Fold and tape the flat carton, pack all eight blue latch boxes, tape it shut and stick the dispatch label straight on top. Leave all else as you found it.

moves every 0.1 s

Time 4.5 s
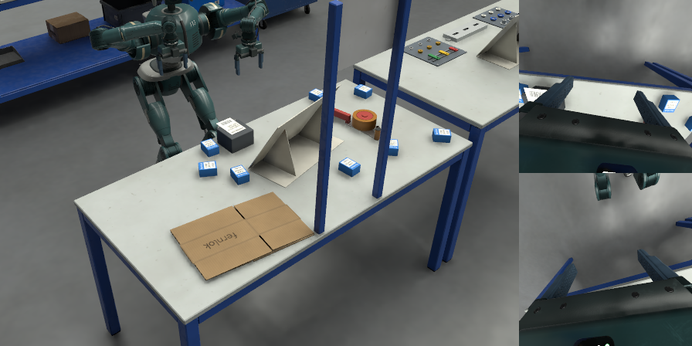C537 R410810860500600500584500554110e335768855 L494813864500600500584500553110e506770937

L500500500500500500460
L497503502496506499460
L491507505490515498460
L486510509487521497460
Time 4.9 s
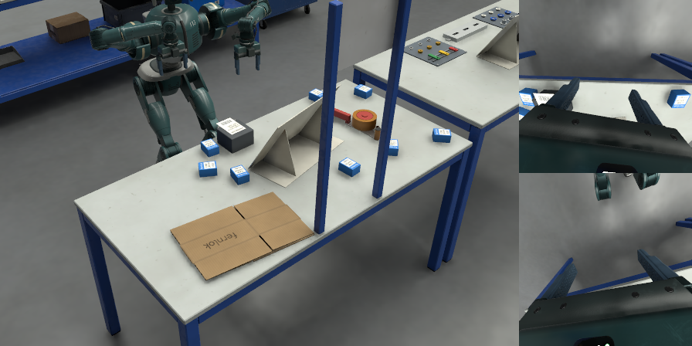C537 R410810860500600500584500554110e335768855 L492816865501600490591503541085e509771941

L485510509486524497460
L485511509485524497460
L484510509485523497460e517508527
L484510509486523497460e515508526
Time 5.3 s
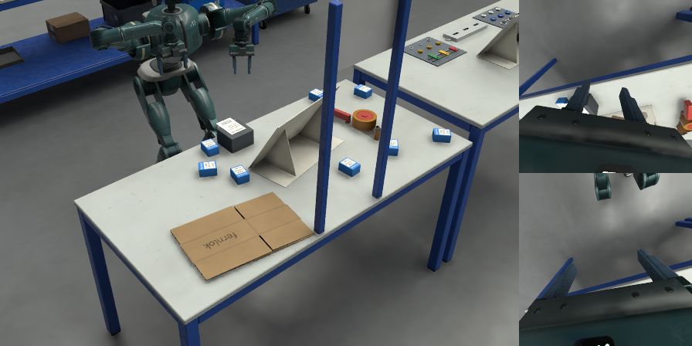C537 R410810860500600500584500554110e335768855 L485820869499595469600503506049e518774952

L484510509486523497460
L488508507490517498460
L494504503495508499465
L498500500
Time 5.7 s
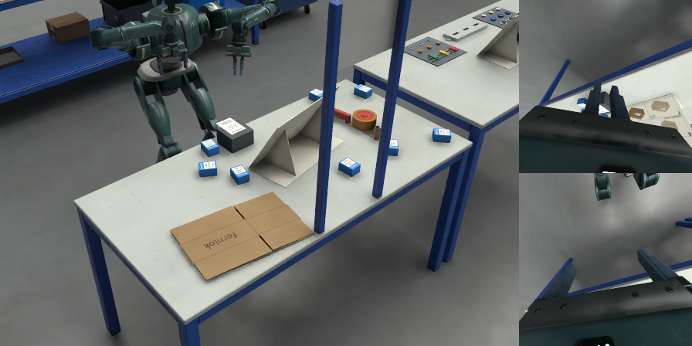C537 R410810860500600500584500554110e335768855 L481823871494590458599500486013e522778959

hold
hold
hold
hold
R502500501501501499500
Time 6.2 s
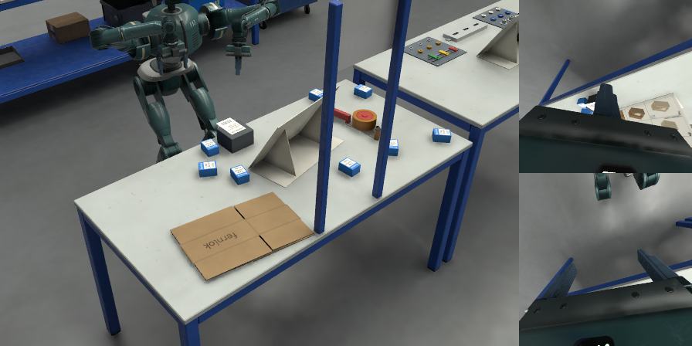C537 R410810860500600500584500554110e335768855 L481822871494591458599500486000e522778959

R508499504503503497500
R516498508505505494500
R523496512508508491500
R531493516512511488500e506499499
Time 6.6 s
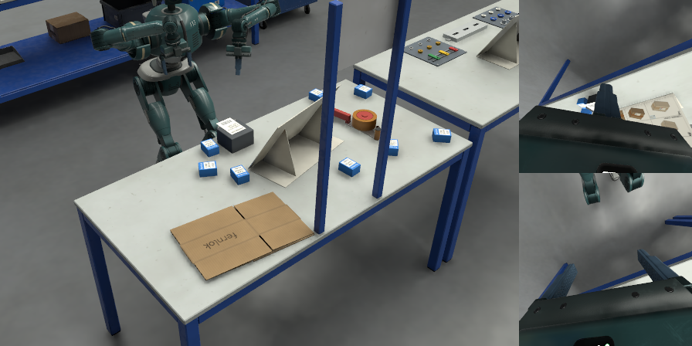C537 R416809863509599507588489547110e337769854 L481822871494591458599500486000e522778959

R538489520516514485500e507499499
R544483523520517484500e509501497
R549476523524520483500e511503496
R554468523529523482500e512504496
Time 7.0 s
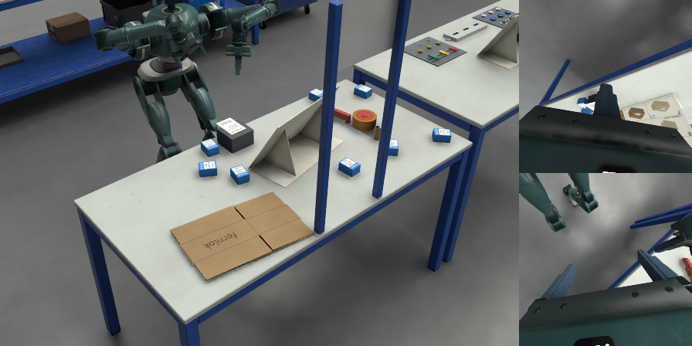C537 R434802872535589528590459517110e341769853 L481822871494591458599500486000e522777959

R556459521533525482500e513505496
R557449517538527483500e514505496
R557441510543528484500e515505496
R554435500547527486500e516506496
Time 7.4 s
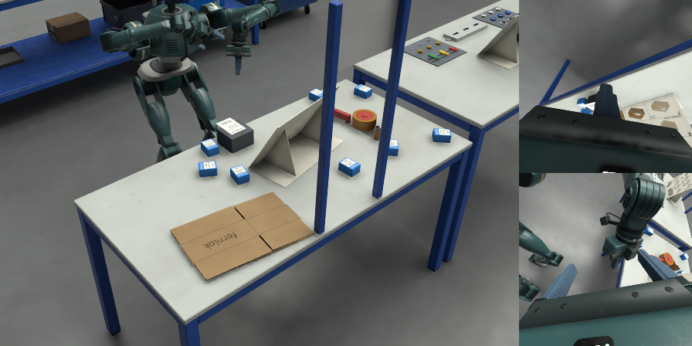C537 R458782879569555547573446457110e347770852 L481822871494591458599500486000e522778959

R549431488550526487500e516507496
R544430476554526487500e515508496
R537434465556524488500
R531439453557522489500
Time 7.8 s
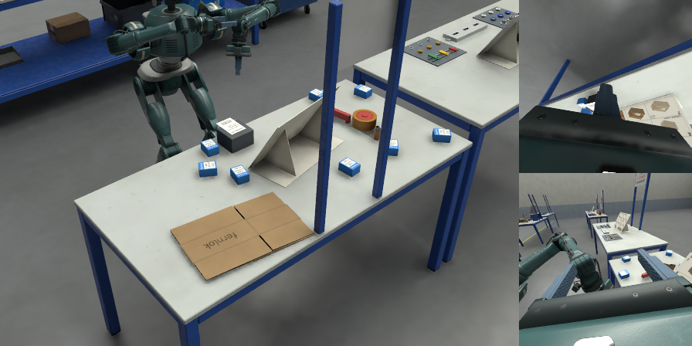C537 R477753870592504540540490409110e354773850 L481822871494591458599500486000e522778959

R524449445556519490500
R517459439556518490500
R512471436554516490500
R507482437550514490500
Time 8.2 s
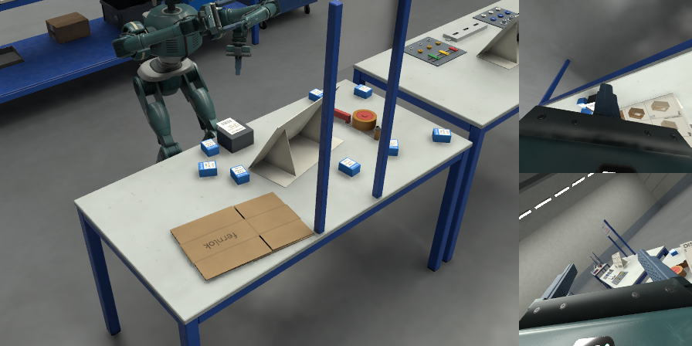C537 R485736845596471504521558421110e361776849 L481822871494591458599500486000e522778959

R503493439547513490500
R500501445542512491500
R498507452537511492500e511506499
R497510460531509493500e508503500
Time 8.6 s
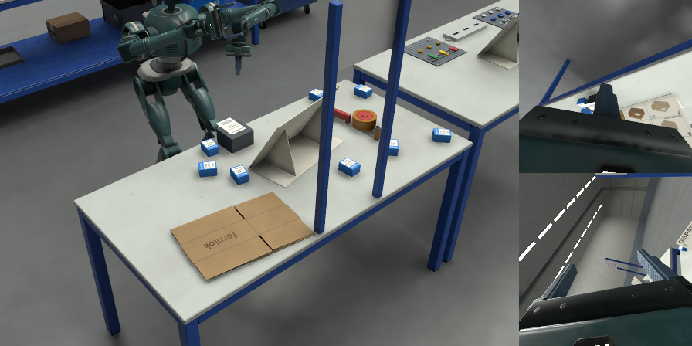C537 R485735822589467468521592466110e366779849 L481822871494591458599500486000e522778959

R497511468525507494500
R498510476519506496500
R499507485513504497500
R499503494506502499500
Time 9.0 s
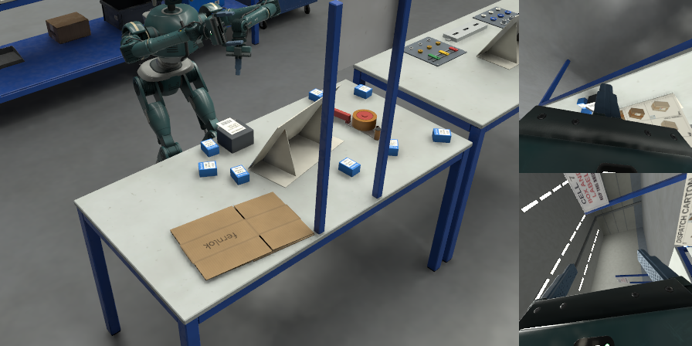C537 R484739811583473452527596492110e368781849 L481822871494591458599500486000e522778959

R499501498502501500500
hold
R500500500
hold
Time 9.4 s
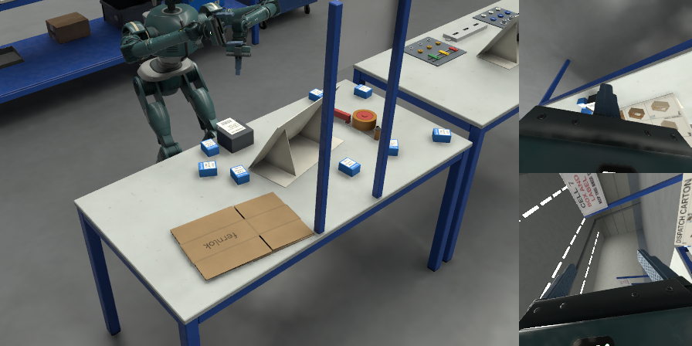C537 R484739811583474450527596494110e368781849 L481822871494591458599500486000e522778959

R499507499502503502470
R495525495509512508500
R491540492516519513500 L500501500
R489547491520522515500
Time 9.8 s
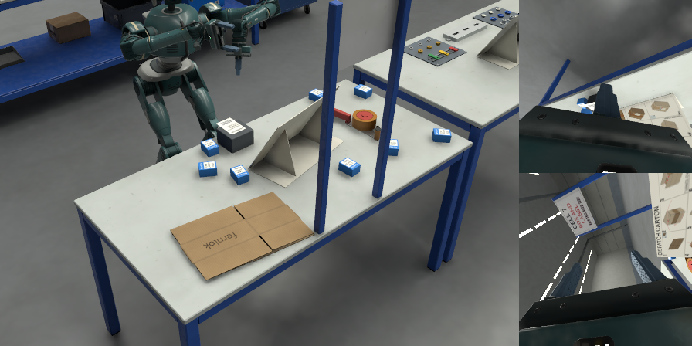C537 R481751808574493433514599506085e368778849 L481823871494591458599500486000e522778959

R488549491521523514500e514488507
R488549492522523512500e519491508
R487547493523523508500e522496508
R487547494524522506500
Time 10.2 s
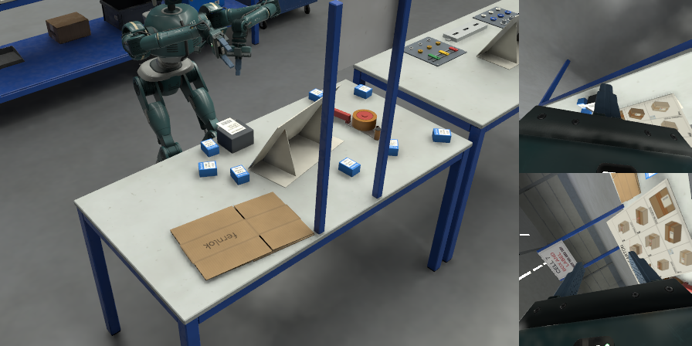C537 R475772805547528416507594535080e375775852 L481823871494591458599500486000e522778959

R487547494524522504500
R487547496524523501500
R488547497524523498500
R488546497524522495500
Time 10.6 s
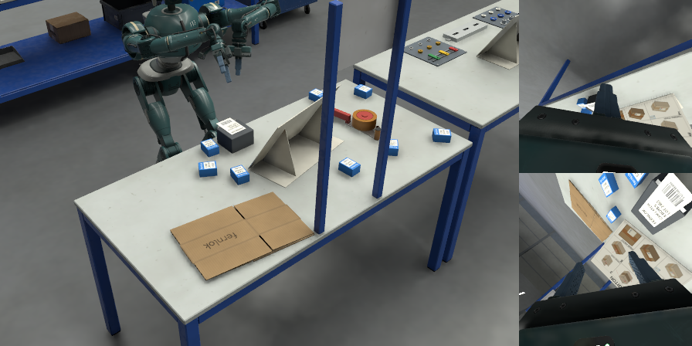C537 R470792804520558421523576561080e385779855 L481823871494591458599500486000e522778959

R488546498524522492500
R489546499522522490500e511514501
R491545499521522488500
R491543498519522486500
